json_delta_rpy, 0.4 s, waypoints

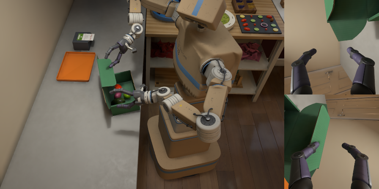R 503 -30 283, 76 60 -26, 21 16 97, 63, tips 0 -43 147, 0 37 147. L 506 210 246, 91 -33 -24, -23 9 -97, 85, tips 0 51 146, 0 -51 147. Base. Camera 560 1029 1219, -14 -64 -76, -98 22 0

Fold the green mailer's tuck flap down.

{"right": {"position": {"x": -43.2, "y": -73.3, "z": 9.7}, "rotation": {"roll": -0.2, "pitch": -0.3, "yaw": -0.2}, "grip": 0.82, "thumb": {"thumb_x": 0.0, "thumb_y": -26.0, "thumb_z": -3.9}, "index": {"index_x": 0.0, "index_y": 14.8, "index_z": 0.0}}, "left": {"position": {"x": -2.1, "y": 0.4, "z": 1.0}, "rotation": {"roll": 0.1, "pitch": 0.0, "yaw": 0.0}, "thumb": {"thumb_x": 0.0, "thumb_y": 0.2, "thumb_z": 0.0}, "index": {"index_x": 0.0, "index_y": -0.4, "index_z": 0.0}}, "base": {"forward": -0.1, "left": -0.1, "turn_left": 0.0}}
